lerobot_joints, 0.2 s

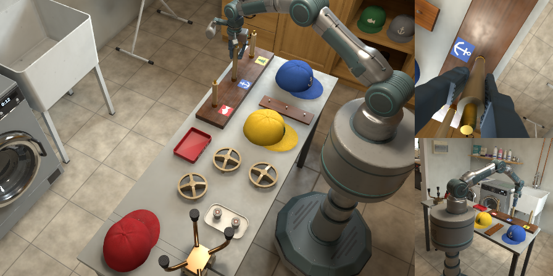R joints 2 61 61 0 58 62, 743 -26 190, -1 0 -100, 90 43 -1, 24. Torso joints 323. Base. Camera -143 1102 1422, 41 -44 -80, -73 -68 0
{"j1.pos": 2.1, "j2.pos": 61.3, "j3.pos": 61.4, "j4.pos": 0.2, "j5.pos": 57.7, "j6.pos": 62.0, "grip.pos": 26, "t1.pos": 323.4, "forward.pos": 0.0, "left.pos": 0.0, "turn_left.pos": 0.0}

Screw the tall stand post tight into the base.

{"j1.pos": 2.5, "j2.pos": 61.6, "j3.pos": 60.8, "j4.pos": -0.2, "j5.pos": 58.0, "j6.pos": 92.4, "grip.pos": 0, "t1.pos": 323.3, "forward.pos": -0.1, "left.pos": 0.0, "turn_left.pos": 0.0}
